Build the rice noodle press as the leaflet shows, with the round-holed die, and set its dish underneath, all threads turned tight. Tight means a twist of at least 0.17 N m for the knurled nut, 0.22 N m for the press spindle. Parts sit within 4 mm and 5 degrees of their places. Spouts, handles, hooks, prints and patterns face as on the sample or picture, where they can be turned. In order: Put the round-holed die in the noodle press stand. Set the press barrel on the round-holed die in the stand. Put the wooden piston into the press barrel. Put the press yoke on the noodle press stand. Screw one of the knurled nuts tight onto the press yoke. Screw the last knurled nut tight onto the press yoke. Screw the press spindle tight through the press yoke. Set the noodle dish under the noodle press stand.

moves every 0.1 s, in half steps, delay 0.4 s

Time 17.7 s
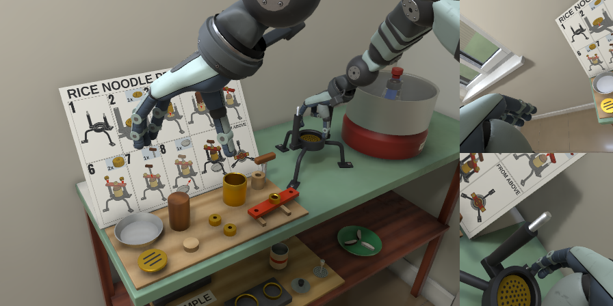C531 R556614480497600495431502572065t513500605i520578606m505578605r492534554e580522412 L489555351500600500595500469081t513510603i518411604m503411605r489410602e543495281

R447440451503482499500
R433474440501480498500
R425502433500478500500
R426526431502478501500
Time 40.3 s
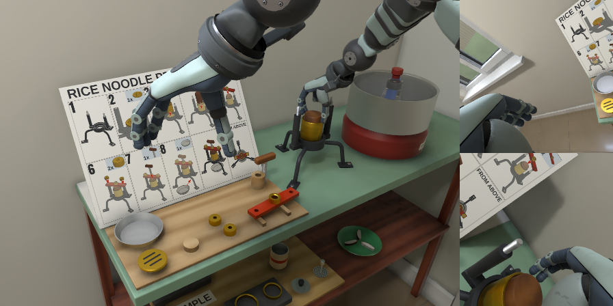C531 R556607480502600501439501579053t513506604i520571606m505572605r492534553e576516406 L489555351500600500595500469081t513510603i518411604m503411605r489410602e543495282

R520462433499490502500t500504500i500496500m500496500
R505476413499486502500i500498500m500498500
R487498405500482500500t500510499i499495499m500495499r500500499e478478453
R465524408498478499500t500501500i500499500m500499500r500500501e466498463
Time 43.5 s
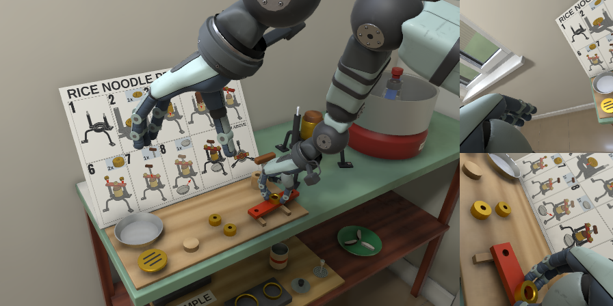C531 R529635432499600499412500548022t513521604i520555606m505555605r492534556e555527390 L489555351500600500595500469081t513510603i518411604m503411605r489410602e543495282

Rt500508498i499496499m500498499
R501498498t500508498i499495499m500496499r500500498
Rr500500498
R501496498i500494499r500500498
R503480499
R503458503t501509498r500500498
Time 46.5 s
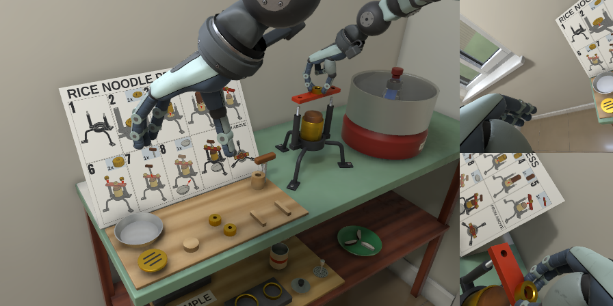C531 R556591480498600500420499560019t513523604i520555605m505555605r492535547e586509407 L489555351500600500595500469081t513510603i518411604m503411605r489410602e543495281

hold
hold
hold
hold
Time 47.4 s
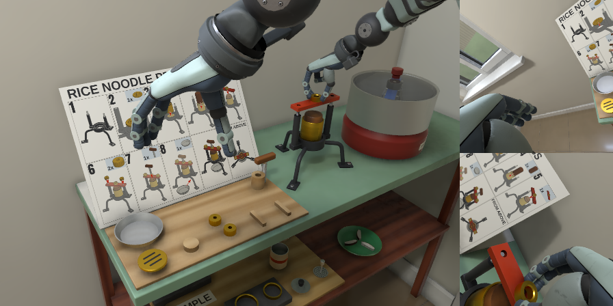C531 R556594480499600501421498561019t513523604i520555605m505555605r492535547e585511408 L489555351500600500595500469081t513510603i518411604m503411605r489410602e543495281

R502516494
R501520496
R503514499
R503506499
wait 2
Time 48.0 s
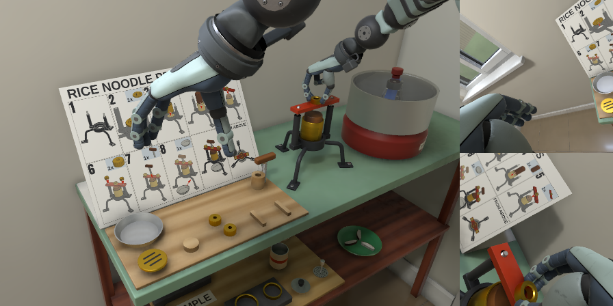C531 R556597479499600501421498561019t513523604i520555605m505555605r492535547e584512409 L489555351500600500595500469081t513510603i518411604m503411605r489410602e543495281

hold
hold
hold
Rt502511497r500501499
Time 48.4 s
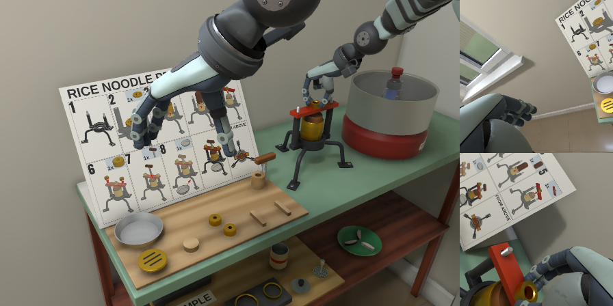C531 R556599479499600501421498561019t513523604i520554605m505555605r492535547e584513409 L489555351500600500595500469081t513510603i518411604m503411605r489410602e543495281

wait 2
R501500498t501506499i500496499m500497499
Rt499500500i500499500m500500501r500499501
Ri500501500m500501500
Rt500499500m500501500
Ri500502500m500501500
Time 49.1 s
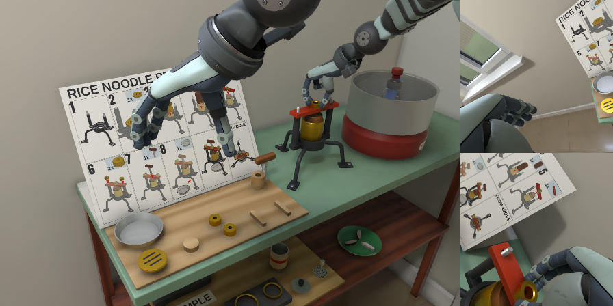C531 R556599480499600501421498561020t513523604i520554605m505555605r492536547e584513409 L489555351500600500595500469081t513510603i518411604m503411605r489410602e543495281

Rt500499500m500502500
Rt500496500i500505500m500504500
hold
Rt500498500i499505500
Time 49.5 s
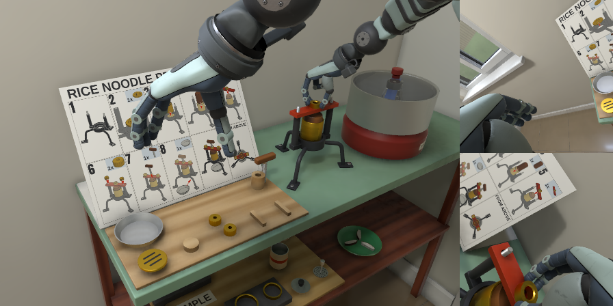C531 R556599480499600501421498561023t513520604i520556605m505556605r492535547e584513409 L489555351500600500595500469081t513510603i518411604m503411605r489410602e543495282

Ri500503500r500499503
R503488497t500498500i500503500m500503500r500499504
R501472496m500503500r500499505
R496458488500498500500r500499505
R487454475500494500500
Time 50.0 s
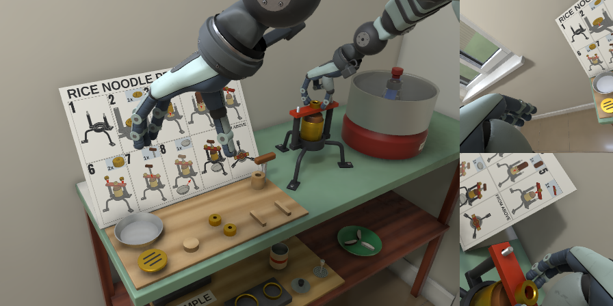C531 R556599480499600501421498561030t512517604i520561605m505560605r492535548e584513409 L489555351500600500595500469081t513510603i518411604m503411605r489410602e543495282

R471466455500490500500t500499500m500501500r500500503e478480470
R453490432500484500500
R443512418500478500500
R442526414500474500500
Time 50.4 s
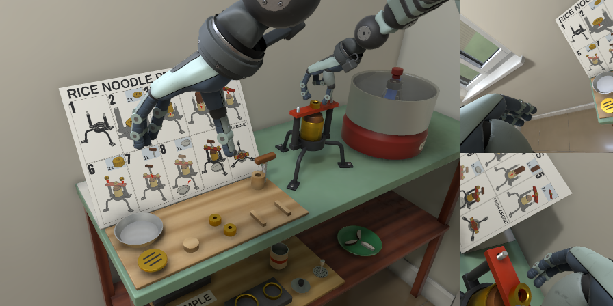C531 R555594479499600501420498560035t512516604i520563606m505563605r492534553e584509406 L489555351500600500595500469081t513510603i518411604m503411605r489410602e543495281

R442536414500470500500
R444542414498466499500
R443546416498464499500
R445546419500464500500
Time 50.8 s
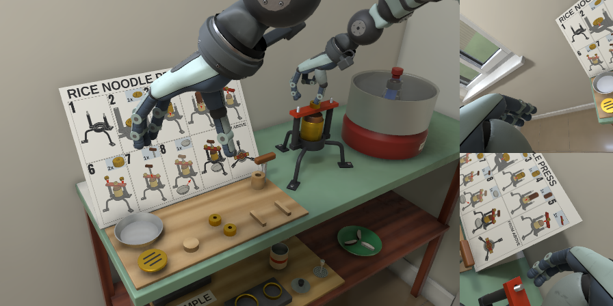C531 R544593465498600501413498550036t512515604i520563606m505564605r492534555e577506399 L489555351500600500595500469081t513510603i518411604m503411605r489410602e543495282

R445548419500464500500
R445550419500464500500
R447550419500466500500
R447550419500468500500
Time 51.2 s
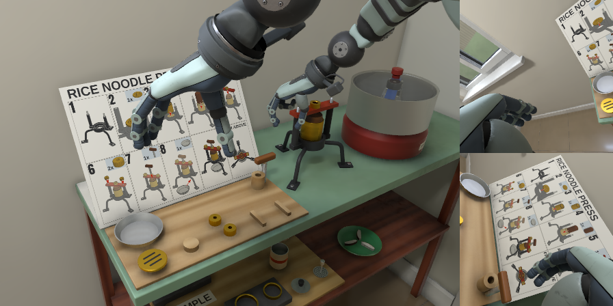C531 R532602448499600500404499527036t512515604i520563606m505564605r492534556e569510395 L489555351500600500595500469081t513510603i518411604m503411605r489410602e543495282

R446550421500470500500
R447554419500472500500
R449552424500476500500
R456548435500482500500
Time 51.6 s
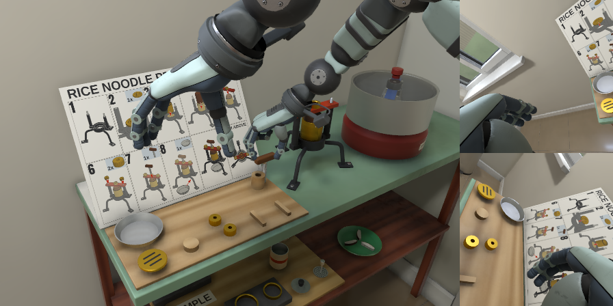C531 R519613432499600500400499502036t512515604i520563606m505564605r492534556e561517392 L489555351500600500595500469081t513510603i518411604m503411605r489410602e543495282

R466540449500488500500e473540480
R480530466500494500500e480532485
R491518482
R498508493
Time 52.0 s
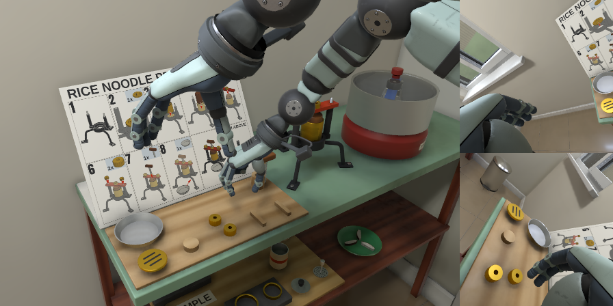C531 R508624417499600499401499483036t512515604i520563606m505564605r492534556e553525387 L489555351500600500595500469081t513510603i518411604m503411605r489410602e543495282

hold
hold
R503496499500498500500
hold
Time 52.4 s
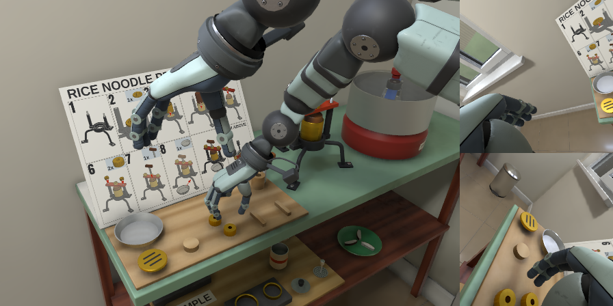C531 R503630411499600499402499479036t512515604i520563606m505564605r492534556e551530385 L489555351500600500595500469081t513510603i518411604m503411605r489410602e543495282

hold
R501512498
R501528498
R501538498
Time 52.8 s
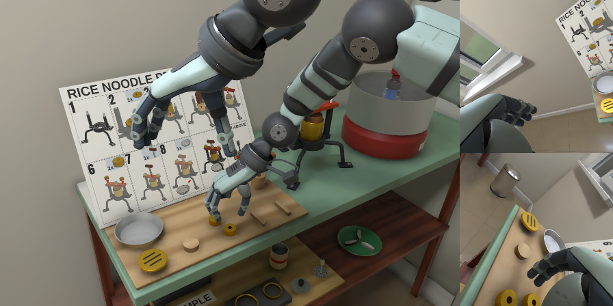C531 R503630411499600499402499478036t512515604i520563606m505564605r492534556e551530386 L489555351500600500595500469081t513510603i518411604m503411605r489410602e543495282

R503538499t500502500i500498500m500498500
R503530499t500505500i500494500m500495500
R503520497
R501508496t500504500i500494500m500495500
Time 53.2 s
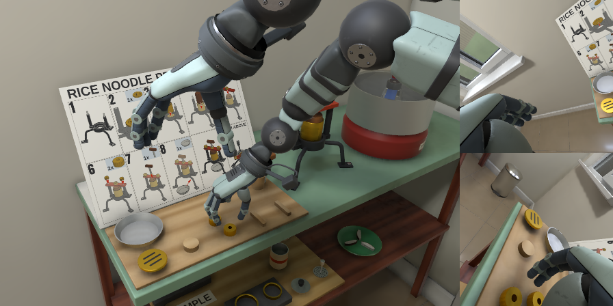C531 R503635411500600499402499478036t512515604i520563606m505564605r492534556e550534387 L489555351500600500595500469081t513510603i518411604m503411605r489410602e543495282

Rt500504500i500494500m500495500
R501498498i500494500m500495500
Rt500499500i500499500m500495500
Rt500501500i500498499m500499500
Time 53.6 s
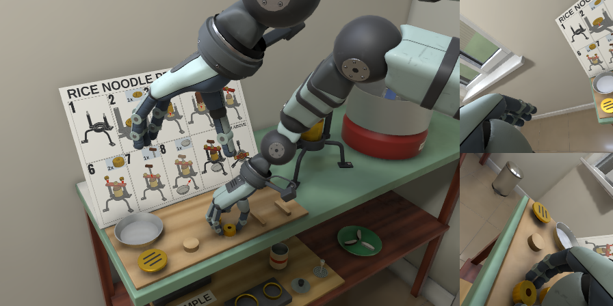C531 R503640411499600499402499478026t512520604i520558606m505559605r492534556e550538388 L489555351500600500595500469081t513510603i518411604m503411605r489410602e543495282

Rt501507499i499495499m500498499r500500499
Rt501514497i499493498m500497498r500500497
Rm500496498
Rt501513497i499492498m500495498
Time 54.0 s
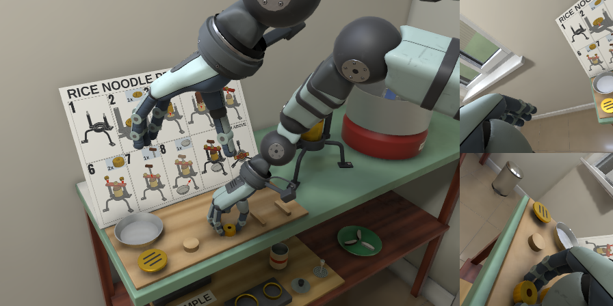C531 R503640411499600499402499478024t512518605i520555606m505555606r492534556e550538388 L489555351500600500595500469081t513510603i518411604m503411605r489410602e543495282

Rr500500498
Rr500500498
Rt502512497r500500498
R503496499
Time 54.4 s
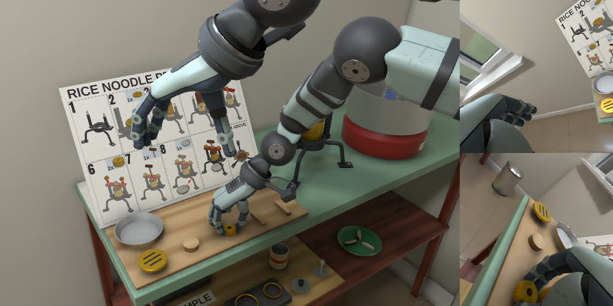C531 R503640411499600499402499479021t512521604i520555606m505555605r492534553e550538388 L489555351500600500595500469081t513510603i518411604m503411605r489410602e543495282

R503482499m500496499r500500498
R506464502500502500500
R515440513502504501500
R527422528500506500500t502513497m500495498r500501498
R538416544500508500500t502514497i498491498m500494498
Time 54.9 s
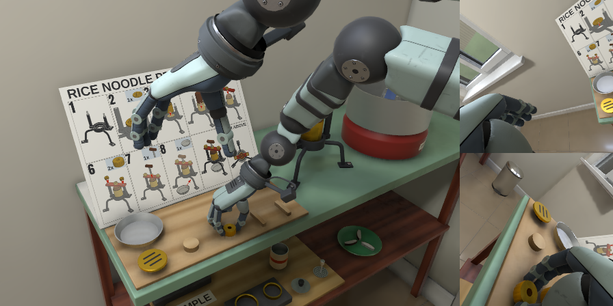C531 R504640411500600499402499479021t512521604i520554606m505554605r492534551e550537388 L489555351500600500595500469081t513510603i518411604m503411605r489410602e543495282

R548422558500510500500t502516496i498490497
R553430564500512500500m500493498r500501499
R556436567500514500500t502517495
R557440569500516500500
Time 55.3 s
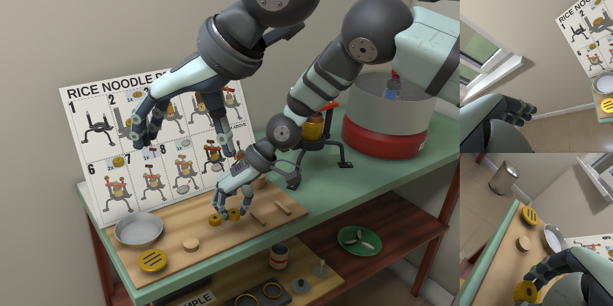C531 R507627415499600499402499482021t512521604i520555606m505555605r492535548e554525388 L489555351500600500595500469081t513510603i518411604m503411605r489410602e543495282

R559444570500516500500
R561446571500516500500
R560448573500516500500e539484530
R562452575500516500500
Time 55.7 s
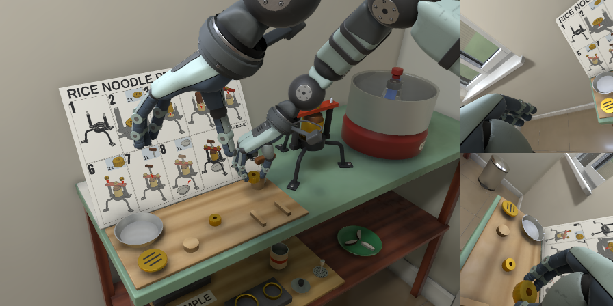C531 R519613429499600499400499491021t512521604i520554606m505554605r492536547e563516394 L489555351500600500595500469081t513510603i518411604m503411605r489410602e543495282

R562456575501518498500
R563458576501518498500
R565460576502516501500
R565464578502514501500
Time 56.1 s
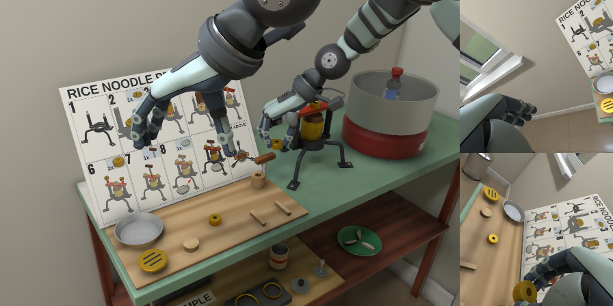C531 R532602444499600499400499503020t513521604i520555606m505554605r492536547e572512400 L489555351500600500595500469081t513510603i518411604m503411605r489410602e543495282

R565470578500514500500
R568476581500514500500
R567482579500512500500
R562490573502510501500
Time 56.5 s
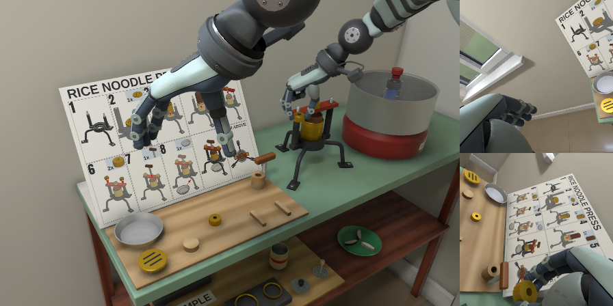C531 R545594461499600500401499515020t513521604i520555606m505554605r492536547e583511407 L489555351500600500595500469081t513510603i518411604m503411605r489410602e543495281

R555494564502506501500
R541498547502504501500
R528500530
R515498513500502500500
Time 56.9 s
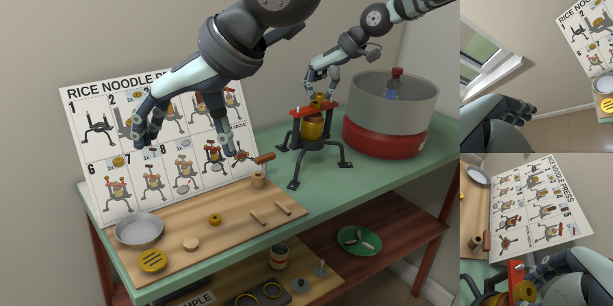C531 R559591477499600499403500524020t513521604i520555606m505554605r492536547e597517417 L489555351500600500595500469081t513510603i518411604m503411605r489410602e543495281

R506498502
hold
hold
hold
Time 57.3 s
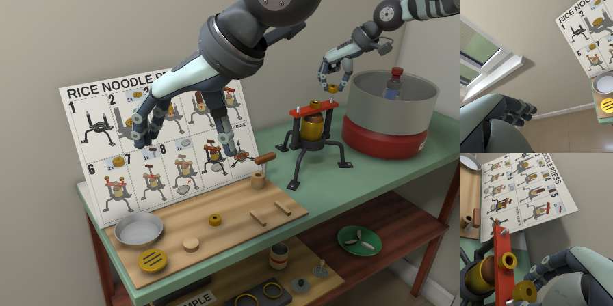C531 R567591487499600500403499526020t513521604i520555606m505554605r492536547e605523422 L489555351500600500595500469081t513510603i518411604m503411605r489410602e543495281

hold
R501506496
R501516496502500501500
R501518496
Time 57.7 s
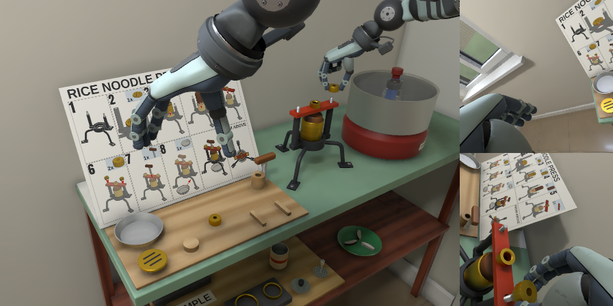C531 R568591487499600499404499527020t513521604i520555606m505554605r492536547e605523422 L489555351500600500595500469081t513510603i518411604m503411605r489410602e543495281

R501514496
R501512496
R501512496
R501512496
R501510496
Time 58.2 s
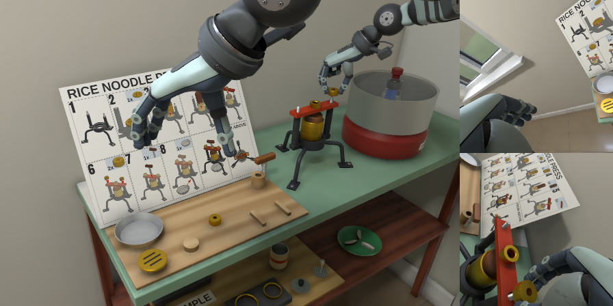C531 R568594487499600500404499527020t513521604i520555606m505554605r492536547e604525422 L489555351500600500595500469081t513510603i518411604m503411605r489410602e543495281

hold
hold
hold
R504502495t500508498i500495498m500497498
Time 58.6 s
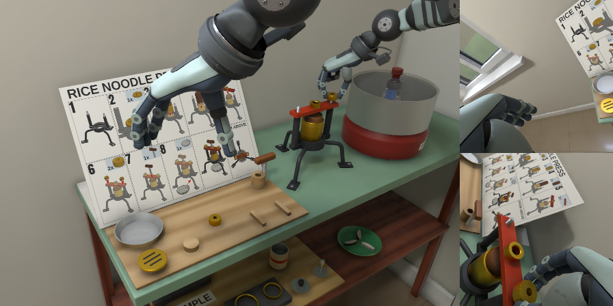C531 R568597487499600500404499527020t513521604i520555606m505554605r492536547e603526423 L489555351500600500595500469081t513510603i518411604m503411605r489410602e543495281

R504504495t499500500i500499500m500499500
R502504494t500499500i500501500m500501500
R497504495498500499500
R492502493t501500500m500501500
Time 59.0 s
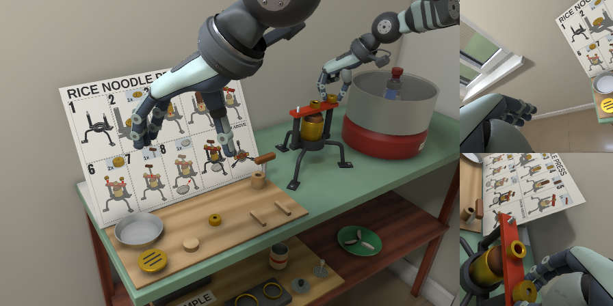C531 R568598487499600500404499527021t513521604i520555606m505554605r492536547e603526423 L489555351500600500595500469081t513510603i518411604m503411605r489410602e543495281

R486498491
R482496490t501498500i500504500m500504500
R478498489t502501500i500503500m500503500r500500501
R474498489t502501499i500507500m500506500r500499502
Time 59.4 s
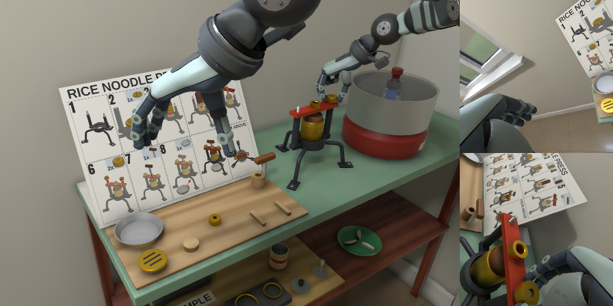C531 R567599487499600499404499527025t512518605i520556606m505555605r492536547e603527423 L489555351500600500595500469081t513510603i518411604m503411605r489410602e543495281

R471498492t502505499i500504500m500503500r500499504
R469498498t500504499i500505500m500505500r500498505
R469498505t498506499r500499505
R472498514t496501499i500506499m500506499r500499504
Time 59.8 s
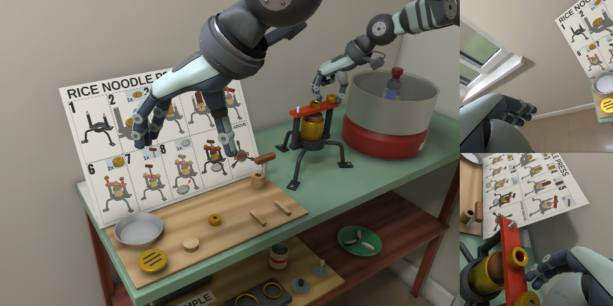C531 R563599486499600499404500527037t513510605i520559606m506559606r492536548e600526422 L489555351500600500595500469081t513510603i518411604m503411605r489410602e543495281

R479498520t495495500i500508500m500508500r500500503
R492498523t496490500i500509500m500510500
R505496523t498491500m500507500
R520496515t498492500
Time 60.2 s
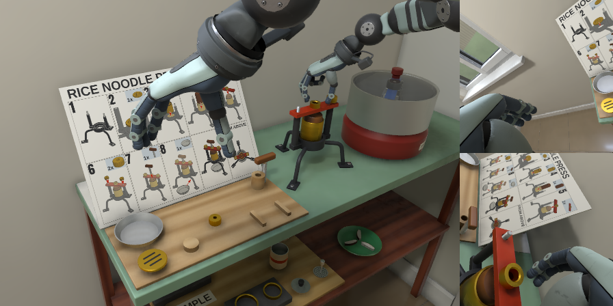C531 R556599487499600500404499526038t515513604i520564606m506564605r492534554e599529423 L488555351500600500595500469081t513510603i518411604m503411605r489410602e543495282

R529498508t499492500
R531498495t500491500
R530498487t501491500
R522498478t503492499
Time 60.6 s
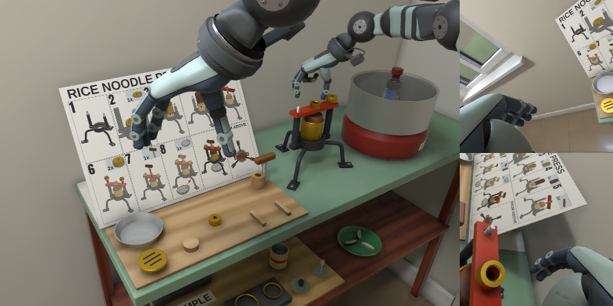C531 R556599493499600500404499527052t512508604i520573606m506573605r492534555e602538426 L489555351500600500595500469081t513510603i518411604m503411605r489410602e543495281

R515498473
R507496473t504498500
R501496473t503501500e478482491
R493498477t501504501e476488490
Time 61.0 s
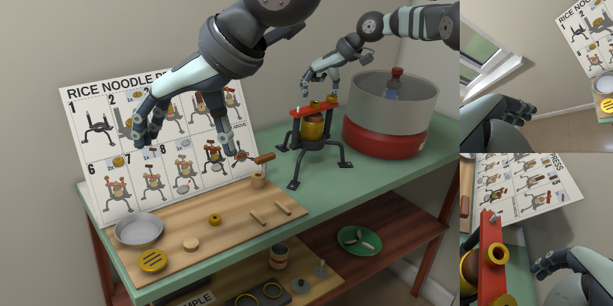C531 R562599492499600500404499527061t510500604i520573606m506574605r492534555e604535425 L489555351500600500595500469081t513510603i518411604m503411605r489410602e543495281

R487498481t501506501
R481496487t500506501
R477498494t500508501
R474498502t500509500
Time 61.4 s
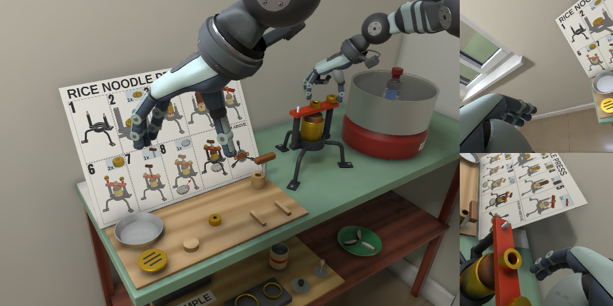C531 R562599487499600500404499527063t513498604i520573606m506574605r492534555e600530423 L489555351500600500595500469081t513510603i518411604m503411605r489410602e543495281

R475498511t498511500
R484498522t495510500
R498500527t494506500
R515498524t496501500
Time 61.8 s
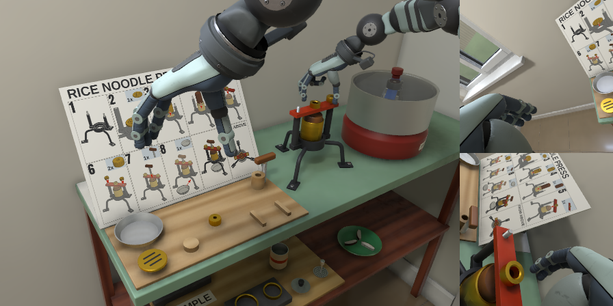C531 R557599486499600499404499527062t517499604i520573606m506574605r492534555e597530422 L489555350500600500595500469081t513510603i518411604m503411605r489410602e543495281

R524496516t498498500
R528496503t499495500
R528496492t500493500
R524498485t502492500
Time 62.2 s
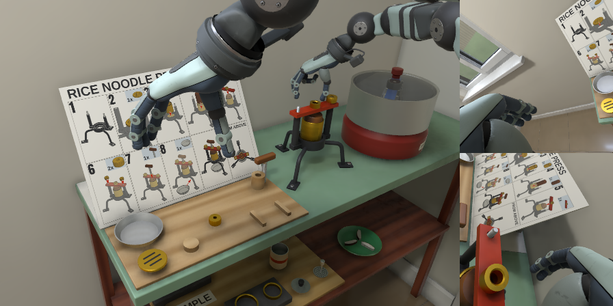C531 R556599492499600500404500526051t512510604i520573606m506574605r492534555e601539426 L489555351500600500595500469081t513510603i518411604m503411605r489410602e543495282

R521498480t503492500
R513498473t505493500
R508496471500500500500t506495500
R503494478e481490494
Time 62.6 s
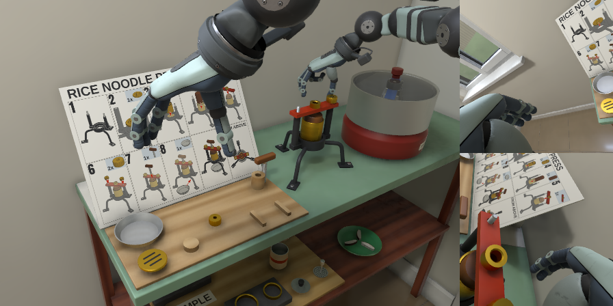C531 R561599493499600500404499526054t509507604i520573606m506574605r492534555e604539426 L489555351500600500595500469081t513510603i518411604m503411605r489410602e543495281

Rt505501500e492504499
Rt503502500
Rt502503501
R502498494t501504501
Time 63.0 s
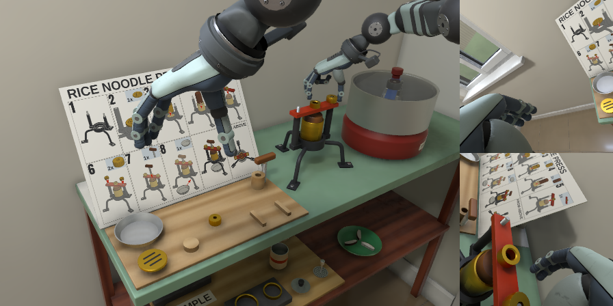C531 R563599489499600500404499526062t513499604i520573606m506574605r492534555e601533424 L489555351500600500595500469081t513510603i518411604m503411605r489410602e543495281

R494498485t500505501
R488498479
R480496483t499506500
R476498490
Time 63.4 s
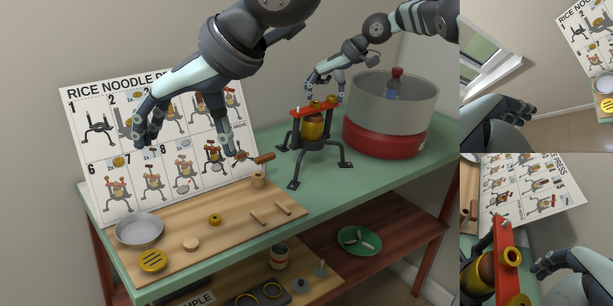C531 R563599489499600499404499526061t515500604i520573606m506574605r492534555e600533424 L489555351500600500595500469081t513510603i518411604m503411605r489410602e543495281

R473498498t498508500
R475498506
R482498517t495508500
R492500525t494505500
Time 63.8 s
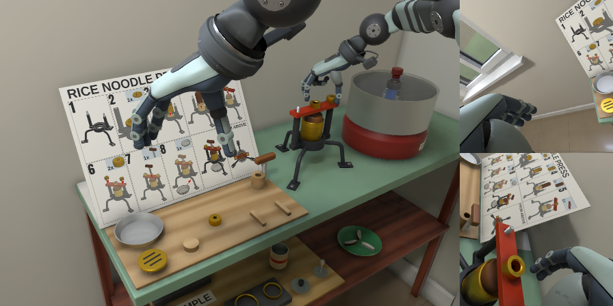C531 R560599486499600499404500527061t516500604i520573606m506574605r492534555e596531423 L489555351500600500595500469081t513510603i518411604m503411605r489410602e543495281

R508498526t494502500
R522496522t498498500
R528496509t499497500
R528496497t500495500
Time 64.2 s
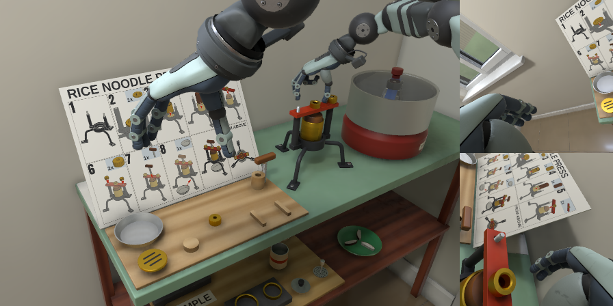C531 R555599490500600499403500526053t513508605i520573606m506574605r492534555e599538425 L488555351500600500595500469081t513510603i518411604m503411605r489410602e543495282

R526498485t501494500
R522498478t502493500
R516498471t504493500
R508496469
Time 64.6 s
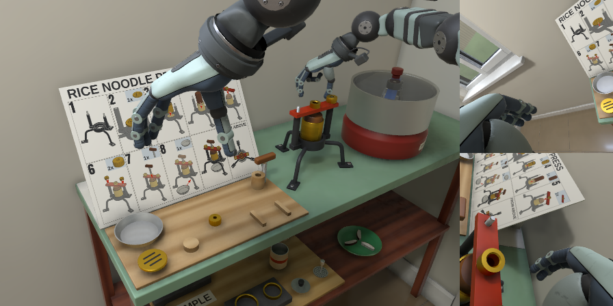C531 R560599494500600500404500526051t510510605i520573606m506574605r492534555e604543427 L489555351500600500595500469081t513510603i518411604m503411605r489410602e543495281

R499494470t507497500
R490494473t506500500
R484496480t505502500
R477496488t503504500
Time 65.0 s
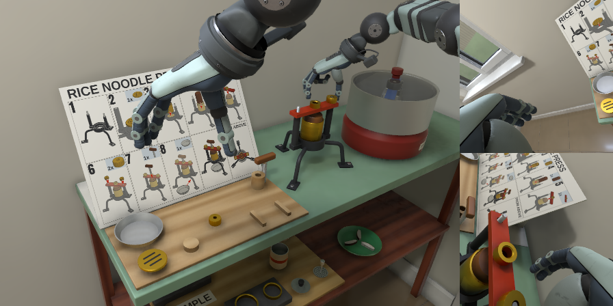C531 R563599490500600499404500526060t509501604i520573606m506574605r492534555e601537425 L489555351500600500595500469081t513510603i518411604m503411605r489410602e543495281

R475498498t501505500
R475498504t499506500
R480500515t496506500
R488500523t494506500
